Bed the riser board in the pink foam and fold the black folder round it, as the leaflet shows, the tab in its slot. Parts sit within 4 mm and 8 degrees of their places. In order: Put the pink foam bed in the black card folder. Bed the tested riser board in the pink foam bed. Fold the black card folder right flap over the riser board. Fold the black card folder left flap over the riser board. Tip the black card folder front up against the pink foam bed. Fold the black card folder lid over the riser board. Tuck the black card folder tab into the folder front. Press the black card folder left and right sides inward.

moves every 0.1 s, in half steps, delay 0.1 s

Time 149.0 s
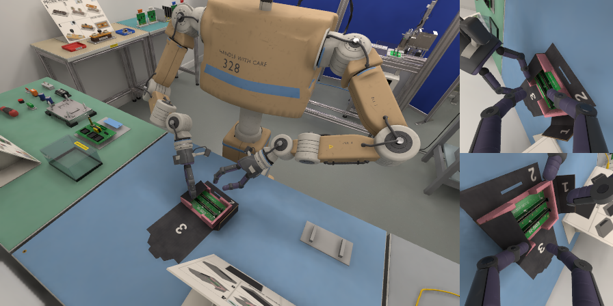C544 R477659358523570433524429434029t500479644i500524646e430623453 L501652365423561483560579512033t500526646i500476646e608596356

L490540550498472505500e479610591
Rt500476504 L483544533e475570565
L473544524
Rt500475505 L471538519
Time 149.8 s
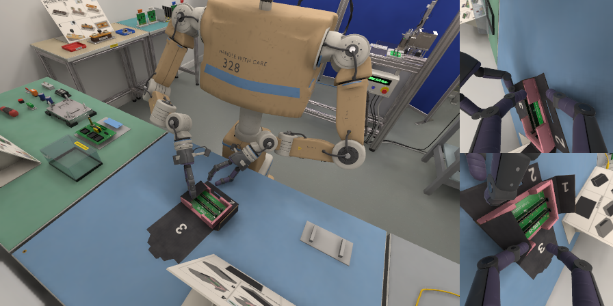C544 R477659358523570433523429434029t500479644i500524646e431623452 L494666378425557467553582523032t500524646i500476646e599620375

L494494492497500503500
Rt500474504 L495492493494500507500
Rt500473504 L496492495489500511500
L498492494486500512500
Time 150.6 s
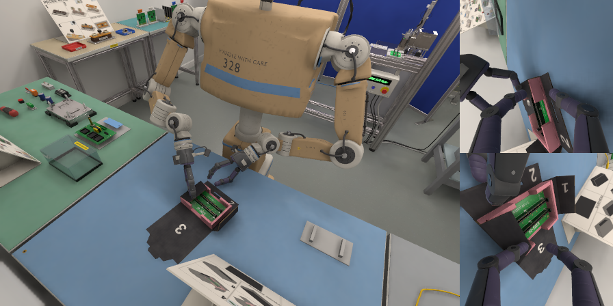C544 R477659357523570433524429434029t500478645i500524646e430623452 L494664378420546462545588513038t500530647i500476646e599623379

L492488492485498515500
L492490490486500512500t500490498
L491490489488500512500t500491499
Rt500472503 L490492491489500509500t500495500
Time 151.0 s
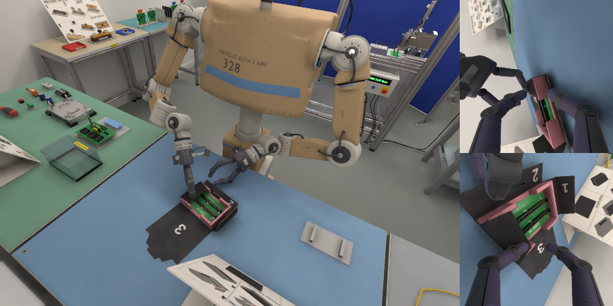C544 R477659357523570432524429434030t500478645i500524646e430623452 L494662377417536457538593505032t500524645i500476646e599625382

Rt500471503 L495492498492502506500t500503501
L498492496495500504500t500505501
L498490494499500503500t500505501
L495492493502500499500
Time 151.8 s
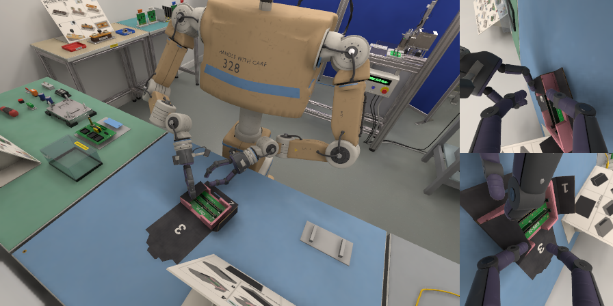C544 R477659357523570433523429434030t500478645i500524646e430623452 L491660374416534457536593504032t500525646i500476646e597624380

L523492519524500479500
L526510520521500483500
L521528515515500485500e510486483
L512532508512500488500
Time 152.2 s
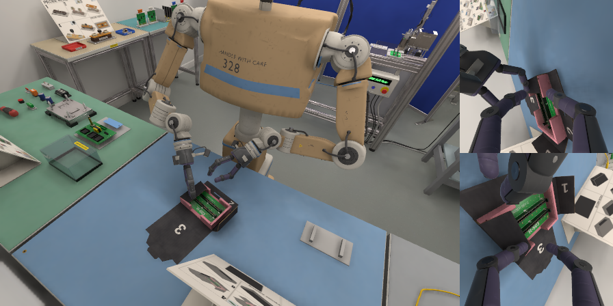C544 R477659357523570432523429434030t500478645i500524646e430623452 L495659377422551464548586518032t500525646i500476646e600621376

L505520502
hold
hold
hold
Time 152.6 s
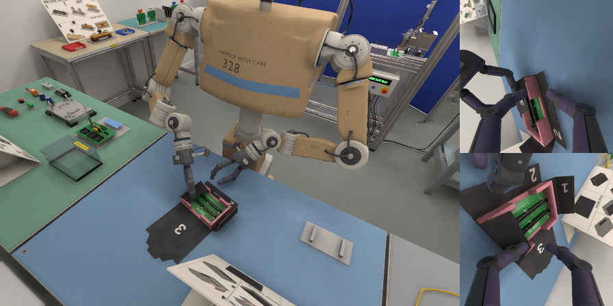C544 R477659357523570432523429434030t500478645i500524646e430623452 L497664378425557466552582523032t500525646i500476646e600620374

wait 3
Rt500470503
hold
hold
L492506501500502500500
L486512502
L485508495500502500500
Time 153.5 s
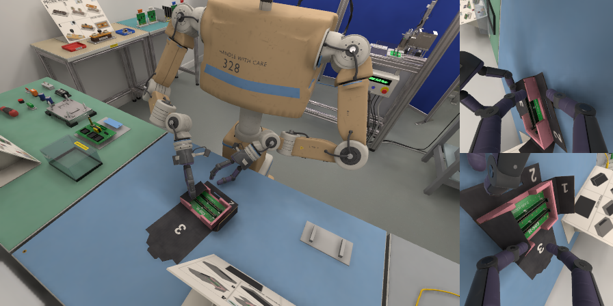C544 R477659357523570432523429434030t500478645i500524646e430623452 L496665378425557467553582523032t500525646i500476646e600620374

L488502492
L492498490
L493498494
L496494495497500503500
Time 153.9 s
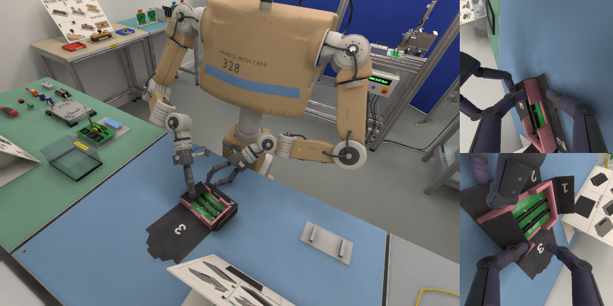C544 R477659357523570432523429434030t500478645i500524646e430623452 L494666377425557468553582522033t500525646i500476646e598619373

L497492497494500507500
L497492499490500508500
Rt500470504 L499492498486500512500
L499492498484500513500
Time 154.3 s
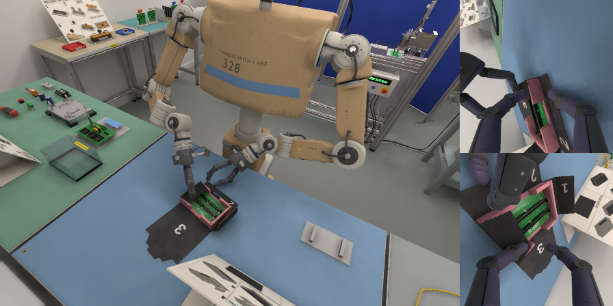C544 R477659357523570432524429434030t500478645i500524646e430623452 L493665377422553466550585518035t500528646i500476646e598620374

L499492498484498513500t500496500e497512514
L498490496485498515500t500495500
L498492494485500515500
L495492493484500513500t500494499
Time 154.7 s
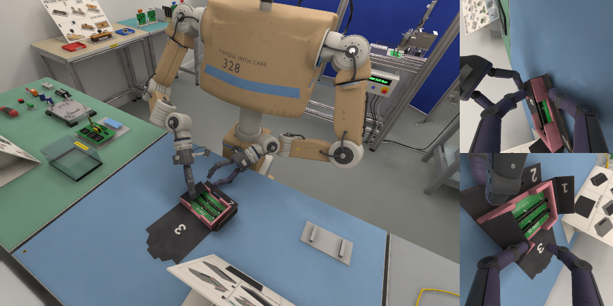C544 R477659357523570432524428434030t500477645i500524646e430623452 L494663377418542461542590510036t500528647i500476646e599623378

Rt500470503 L494492492486500512500t500494499
L492490490487498510500
L491490489489498509500
L492490490492500508500
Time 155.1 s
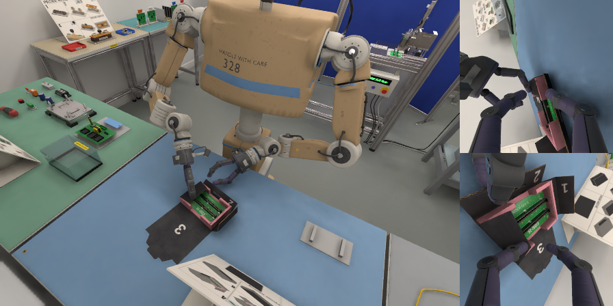C544 R477659357523570432524428434031t500477645i500524646e430623452 L494662377416533457536593502031t500523645i500476646e599625381

L492492492493500505500
L492492490497500503500
L492490490502500499500t500500501
L491490489505500496500t500501500
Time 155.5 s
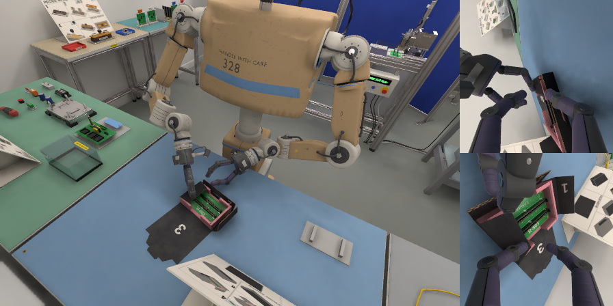C544 R477659357523570432523429434030t500477645i500524646e430623452 L492661375415530457533594500030t500522645i500476646e598625381

L492490490510500492500t500501500
L501484497516500487500t500501500
L512478508521500483500t500501500
L522488517522500480500e510478472
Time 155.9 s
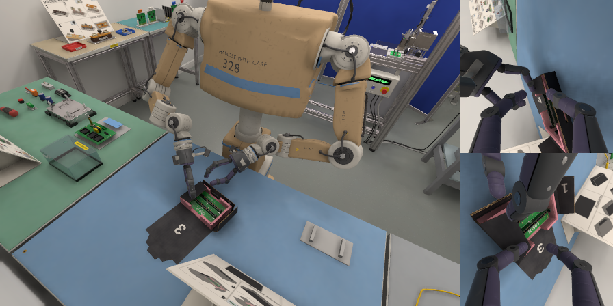C544 R477659357523570432523429434030t500477645i500524646e430623452 L492658374418541460541591509033t500525646i500476646e598622377

L526510520521500483500
L521526515518500486500t500501500
L512530508512500488500
L507520501
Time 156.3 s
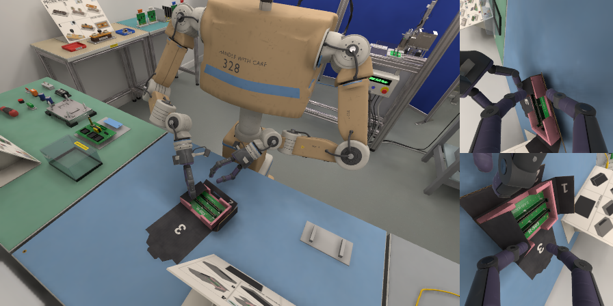C544 R477659357523570432523429434030t500477645i500524646e430623452 L496662377424555467551583521032t500525646i500476646e600619373

hold
L502500504502500499500
hold
hold
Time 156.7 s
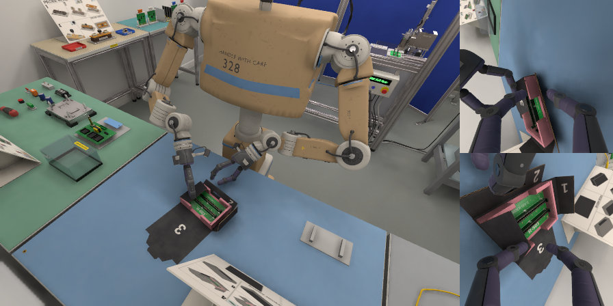C544 R477659357523570432523429434030t500477645i500524646e430623452 L497664378425557468553582523033t500525646i500476646e601619373

hold
L490502487
Rt500471502 L480504474
L479498470
L485490474
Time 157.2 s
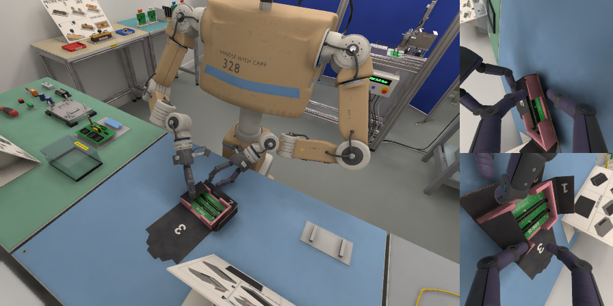C544 R477659357523570432523429434030t500477645i500524646e430623452 L495665375425557468553582523033t500525646i500476646e599618371

L489488479
L493488479t500499500e497484482
Rt500471504 L494490481t500498500
L497494482
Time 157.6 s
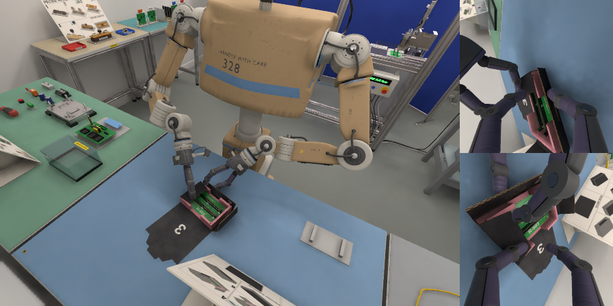C544 R477659357523570432523429434030t500477644i500524646e430623452 L492663370425558468553582523034t500527646i500476646e598615368

L499496487t500497500
L501498491
L500498494t500496499
hold
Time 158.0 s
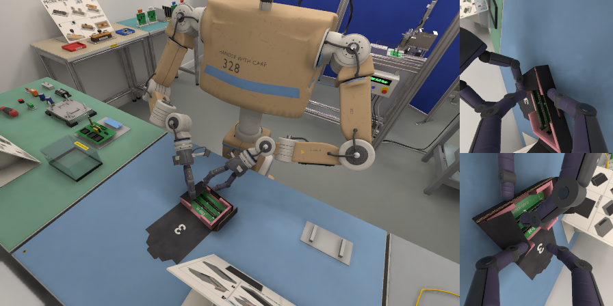C544 R477659357523570432523428434030t500477644i500524646e430623452 L491662368425558468553582523034t500527646i500476646e598614367

hold
hold
Lt500496499
Rt500471505 Lt500498499i500498500
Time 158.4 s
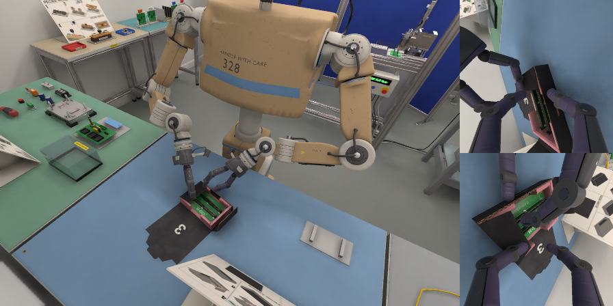C544 R477659357523570432523428434030t500477644i500524646e430623452 L491663368425558468553582523034t500526646i500476646e598614367

L510488502t500511500i500486500
L528474510t500527499i500474500
Rt500470504 L540470514503496503500t500537498i500468500
L545476509513490505500t500532497
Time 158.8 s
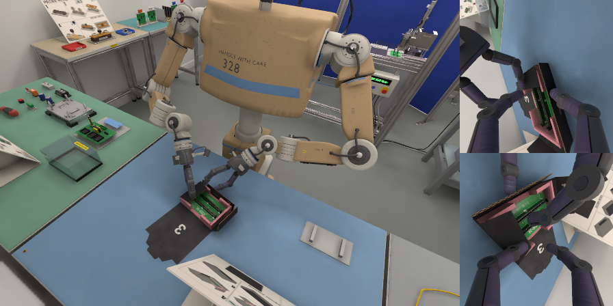C544 R477659357523570432523429434030t500478645i500524646e430623452 L494660368425558468553582523054t500536646i500465647e600613367

L541486500525480509500t500513499
L537494491536470513500t500500501
L535498485541466515500t500495502e534488503
L535502485544464516500t500496501e535484501
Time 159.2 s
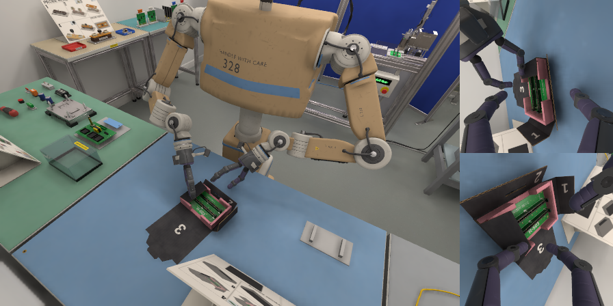C544 R477659357523570432523429434030t500478645i500524646e430623452 L503657368426559467543579544105t500563645i500442647e609612368

L534502484546464516500
L535502485546464516500
Rt500470503 L535500485544464516500
L537502485546462516500
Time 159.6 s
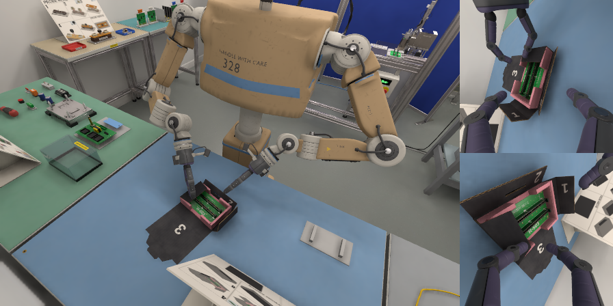C544 R477659357523570432524429434030t500478645i500524646e430623452 L510658365428561468519562576101t500559646i500442647e617608368

L534502484546462516500
L527500482546464516500
L519502479542464517500
L508504473536464518500
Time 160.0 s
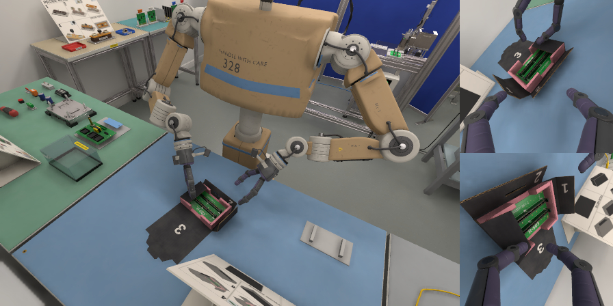C544 R477659357523570432524429434030t500478645i500524646e430623452 L517658361429563469489533594101t500559646i500442647e624604369

L491504467532464519500
L470502460526466520500e474514494
L458502457521466519500e460522493
L456504458520466518500
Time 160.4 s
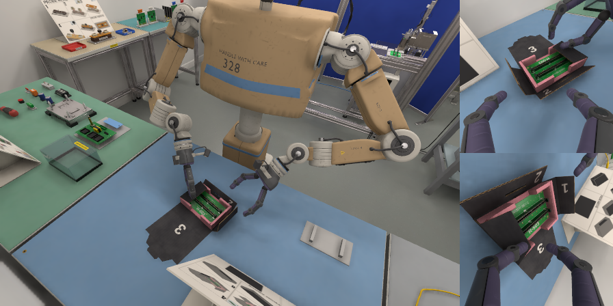C544 R477659357523570433524429434030t500478645i500524646e430623452 L516660354429561466461507592101t500559646i500442647e622605368

L454504474517472515500
L449504493510484509500
L455502512503494503500
Rt500470502 L464498524500500500500
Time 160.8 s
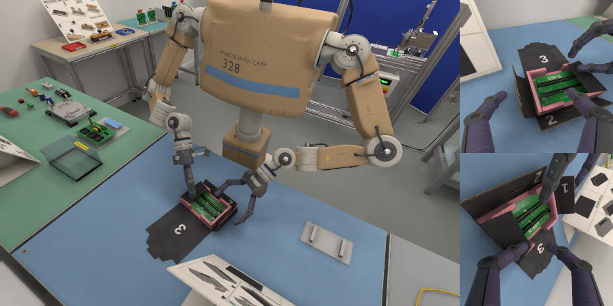C544 R477659357523570433523429434030t500478645i500524646e430623452 L506661347430559460445491583101t500559646i500442647e612611369

L470496528497504497500
L471496529494504496500e470510500
L473496529494504496500
L473498529495504498500
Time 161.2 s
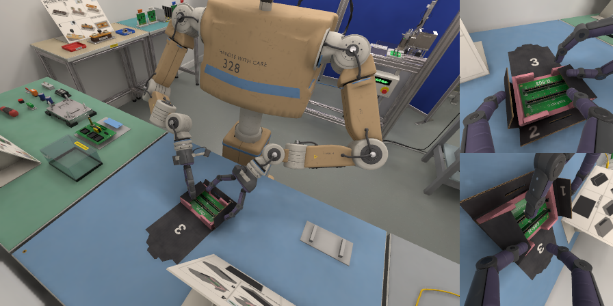C544 R477659357523570432523429434031t500477644i500524646e430623452 L499661352430559459446493584103t500559646i500440646e606614369

L478502524497504499500
Rt500470504 L482504520497502499500
L489508515495504498500i500503501
L494516511494506496500i500505501
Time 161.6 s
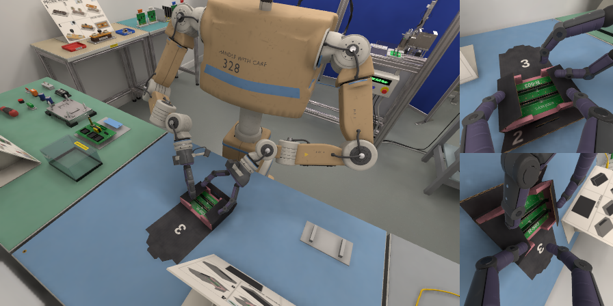C544 R477659357523570432523429434031t500477644i500524646e430623452 L494661357430559459448496585105t500559646i500437646e601617371

L498518505i500507501
L500516504i500508502
L502518504t500498501i500509502
Rt500471504 Lt500494502i500514503
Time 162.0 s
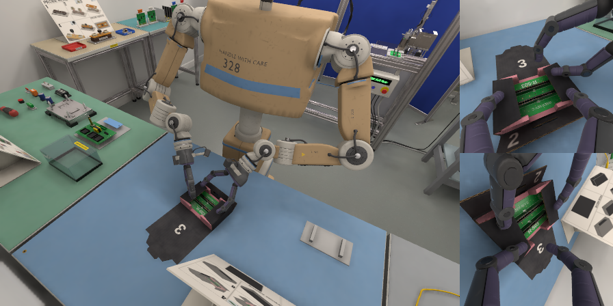C544 R477659357523570432524429434031t500477644i500524646e430623452 L493662358430558459450500586106t500559645i500437645e599618371

Lt500493502i500516503
L501518502t500492501i500517503
Lt500491501i500520503
R499508507 Lt500490501i500521503
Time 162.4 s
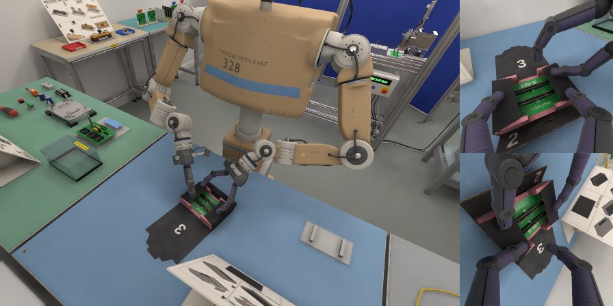C544 R477659357523570432524428434031t500477645i500524646e430623452 L493662358429558459450499587104t500557646i500436646e600618372

R491488504502500499500 Lt500491501
R476476495499500498500t500473503 Li500519502
R459476485497498497500 Lt500493501i500517502
R445492471494494496500t500488500 Li500515502
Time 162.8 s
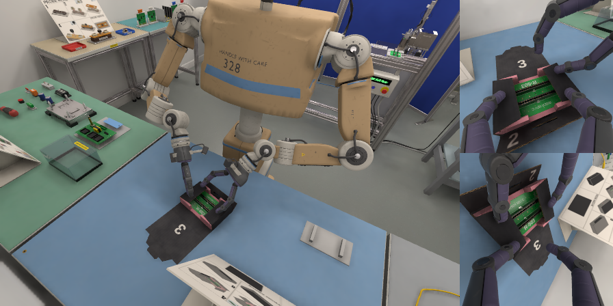C544 R474654356524569432523428435048t500460649i500524646e429622451 L493662358429557459450500586101t500556647i500439646e599618372

R434506460491488495500t500496500 Lt500495501i500513502
R425516455490488496500t500501500 Lt500497500i500511501
R425518451488488496500t500508499 Lt500498500i500509501
R425516451487488495500t500517498 Lt500499500i500507501
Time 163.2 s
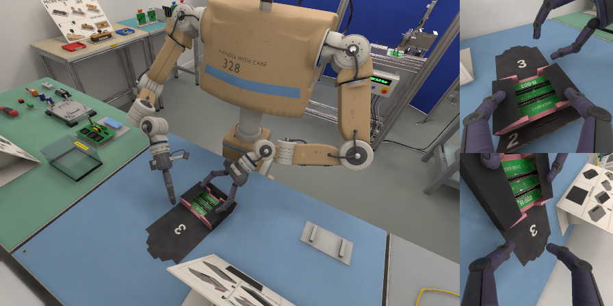C544 R461656347531565430526424441052t500456649i500524646e424618450 L493662358429558459450500586100t500556646i500439646e599618372

R426516453487488495500t500516498 L502518504501500497500t500500501i500506501
R442518466490490496500t500511498 Lt500501500i500505501
R464524476493494499500
R484528487 Li500504501
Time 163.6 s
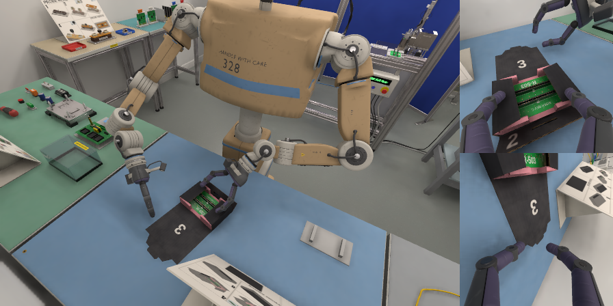C544 R448660338539558428527418449034t500473646i500524646e421612444 L493662358429557459450499586102t500557646i500439646e600618372

R497528493498500501500t500501500 L503518503t500501500
R501522497
hold
hold
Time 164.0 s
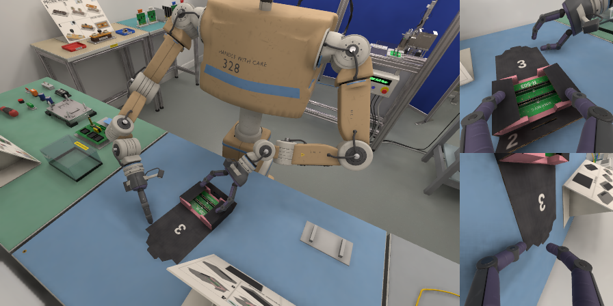C544 R447666336540557428528418450032t500475646i500524646e424611440 L492662358429557459450500586102t500557646i500439645e599618372

Li500504501
hold
Lt500501500
Li500503501
Rt500498500
hold
Rt500498501
hold
R503498501t500498501
hold
Lt500501500
hold
Rt500497500
R504500500
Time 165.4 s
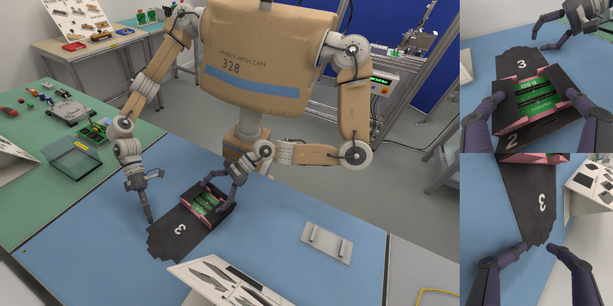C544 R447666337539557428528418450032t500476646i500524646e424612440 L492662358429557459449500586103t500558646i500439645e599618372

R509500496
R514498492t500497501
R513498490
R513498490499500498500
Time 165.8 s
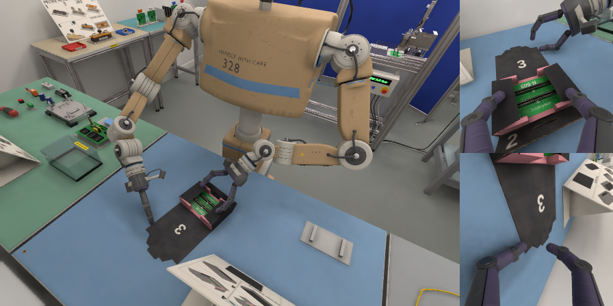C544 R448666336539557428528418450033t500475646i500524646e424612439 L492662358429557459449500586103t500557646i500438645e599618372

R511498495492500492500
R506494500486498488500
R504494505480498484500
R504494505477500481500t500499501
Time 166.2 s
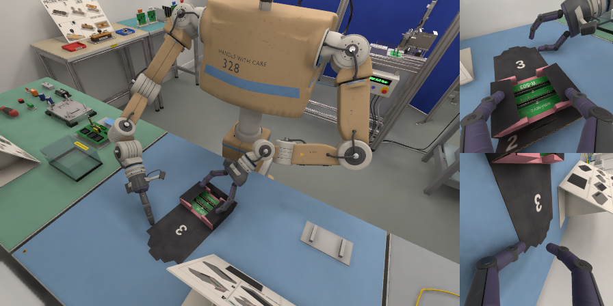C544 R448665335542551425524414455035t500473646i500524646e425612439 L492662358429557458449499586103t500557646i500438645e599618372

R504492505476498480500t500500501
R504492505474498480500t500502500
R505490507473498483500t500503499
R507490506474498485500t500503499
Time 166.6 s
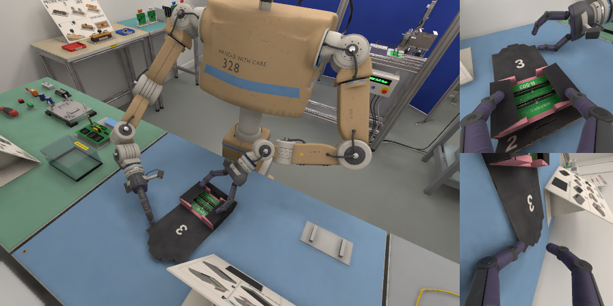C544 R448663336548533419513406469036t500472647i500524646e426614442 L492662358430557458449499586103t500557646i500437645e599618372

R509488505475498487500t500503499 L505518502
R511486506475498491500
R514480507475498497500
R517472510477498503500t500502500
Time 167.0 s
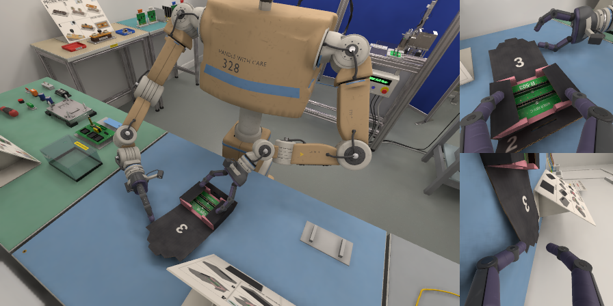C544 R448660337551518416508402485033t500475646i500524646e427615442 L492663358430557458449499586104t500557646i500437645e599618372

R520466511480500510500
R525462513483500516500
R522462517485502521500t500499500
R524464520487504525500
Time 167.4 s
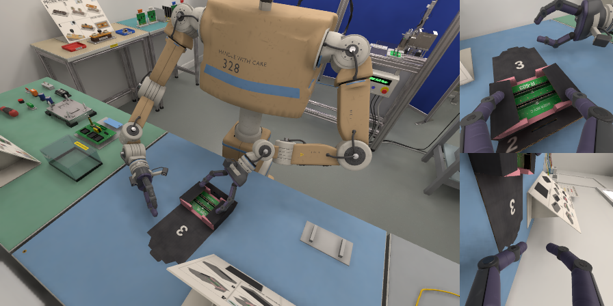C544 R452654340550512414518402497032t500476646i500524646e427620449 L492663358429557458449499586104t500558646i500437645e599618372

R525466524488508529500
R530466524490510532500
R533468527490512534500
R530472526494512533500t500493500i500507500
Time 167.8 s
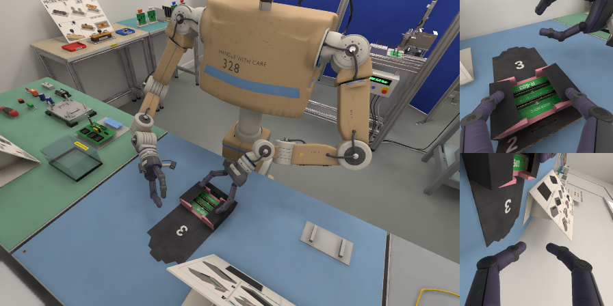C544 R457647344541516410540408502033t500475646i500524646e427624461 L492663358429557458449499586104t500558646i500437645e599618372

R502484525503512523500t500481500i500519500
R475498517514510507500t500477500i500523500
R468508500526506496500
R471512482534502488500
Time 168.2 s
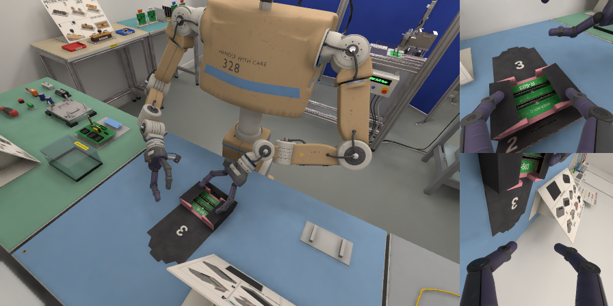C544 R456646349532526409551414493070t500456646i500542647e427625468 L492663358429557458449499586104t500558646i500437645e599618372

R477516471540500481500
R481518465545500477500
R482518462546500476500
R483520464543500478500
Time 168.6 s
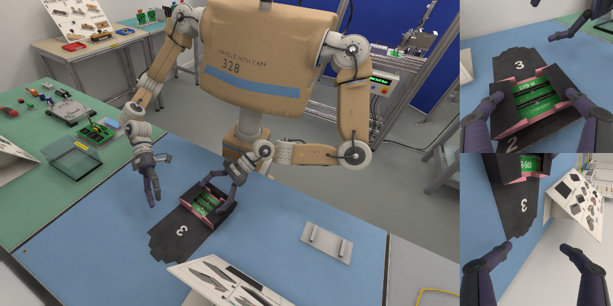C544 R451650342537547419538414467080t500451646i500548646e422619456 L492663358429557458449499586104t500558646i500437645e599618372

R488522472531500485500
R494526481517502493500
R498530486507502497500
R500528489502504499500
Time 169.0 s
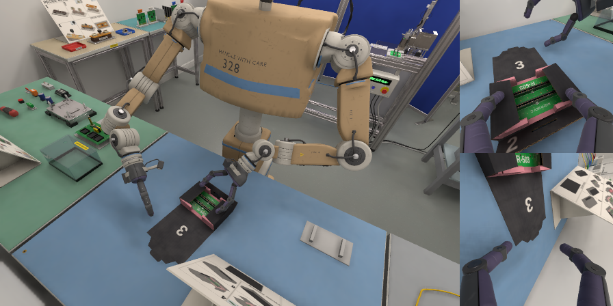C544 R448656337542557429529418451081t500451646i500548646e423612441 L492663358429557458449499586104t500558646i500437645e599618372

R500516496
hold
hold
hold
hold
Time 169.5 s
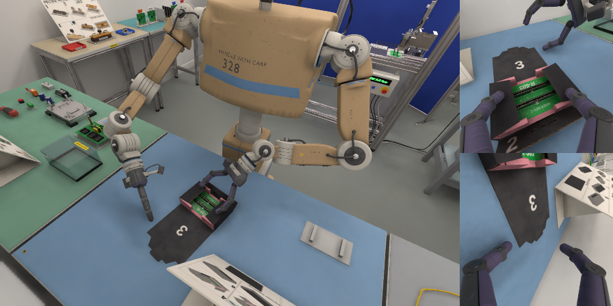C544 R448660335541557428528418450081t500451646i500548646e424612440 L492663358429557458449499586104t500558646i500437645e599618372

R503504503500496500500t500508500i500493500 L506520504
R505512507500492500500t500513500i500488500
R506516508500490500500i500488500 L506522504
R504516509500490500500t500511500i500488500 L506524504
R504516509500492500500t500511500i500488500
